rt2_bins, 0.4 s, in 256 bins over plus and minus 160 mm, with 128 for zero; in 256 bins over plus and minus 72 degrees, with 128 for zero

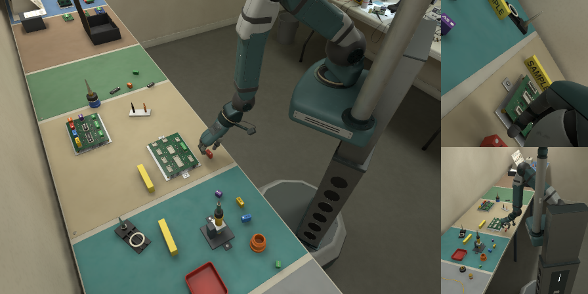R 353 325 42, 21 -10 -97, 43 90 0, 15, tips 15 25 124, 15 67 125, 7 44 74. Base. Camera -47 902 849, 35 -57 -75, -85 -53 1

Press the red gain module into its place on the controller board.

0 128 128 120 127 127 129 215 128 128 128 128 128 128 128 128 128 128 128 128
